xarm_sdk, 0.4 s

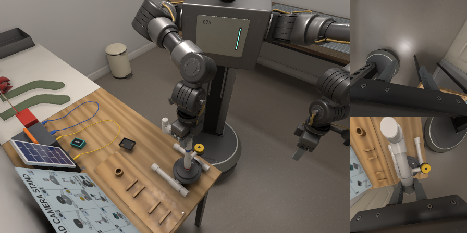R 599 -16 1000, 0 0 -100, -92 40 0, 27. L 480 374 943, 0 0 -100, 95 -31 0, 60. Base. Camera 1013 90 1587, -64 -23 -73, -31 95 -2
right.set_servo_cartesian([598.7, -15.6, 999.6, -179.8, -0.2, -113.7])
right.set_gripper_position(207)
left.set_servo_cartesian([479.6, 373.9, 943.3, -179.9, -0.1, 72.0])
left.set_gripper_position(465)
base.move(0.0, 0.0, 0.0)

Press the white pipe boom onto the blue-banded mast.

right.set_servo_cartesian([598.4, -14.5, 1003.4, -179.8, -0.3, -113.5])
right.set_gripper_position(10)
left.set_servo_cartesian([479.7, 373.9, 943.6, -179.9, -0.1, 72.0])
base.move(-0.1, 0.0, 0.0)
